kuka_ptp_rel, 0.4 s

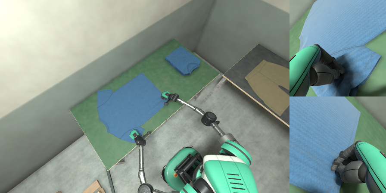R joints 78 23 -63 42 52 -50 19, 754 -242 14, 3 -1 -100, 100 0 3, 0, tips 15 60 115, 22 49 123, 4 51 123, -12 51 122, -28 53 109. L joints 79 45 -81 84 48 -55 48, 654 220 17, 3 2 -100, -100 0 -3, 0, tips 14 -56 120, 22 -52 126, 3 -49 126, -12 -47 122, -28 -49 110. Torso joints 211. Base. Camera 400 253 1366, 34 -24 -91, -64 -76 -4

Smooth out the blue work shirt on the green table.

R: PTP_REL {A1 0.04, A2 -0.14, A3 0.02, A4 -0.32, A5 0.09, A6 0.09, A7 -0.19}
R: SET_thumb({thumb_x -2.4, thumb_y -12.4, thumb_z 9.2})
R: SET_index({index_x 0.8, index_y 2.7, index_z 4.2})
R: SET_middle({middle_x 0.1, middle_y -3.5, middle_z 2.7})
R: SET_ring({ring_x 0.0, ring_y -4.6, ring_z 0.0})
R: SET_little({little_x -0.1, little_y -5.2, little_z 0.0})
L: PTP_REL {A1 0.00, A2 -0.10, A3 -0.01, A4 -0.14, A5 0.02, A6 0.01, A7 -0.05}
L: SET_thumb({thumb_x 2.8, thumb_y -19.1, thumb_z -13.9})
L: SET_index({index_x -1.4, index_y 11.3, index_z -7.4})
L: SET_middle({middle_x 0.9, middle_y 6.1, middle_z -3.8})
